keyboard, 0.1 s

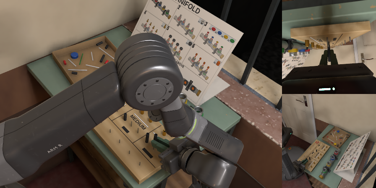R 100 780 560, -57 44 70, -77 0 -63, 9. Base. Camera 855, 5 72 70, 100 -7 0

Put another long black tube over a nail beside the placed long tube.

> f2 x9
